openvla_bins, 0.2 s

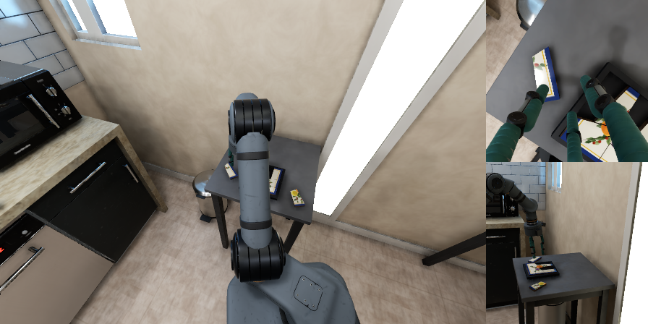R -15 10 883, -6 53 84, 52 -71 48, 55. Base. Camera 1548, 0 -67 -74

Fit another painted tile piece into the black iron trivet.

109 139 132 109 137 132 110 128 128 128
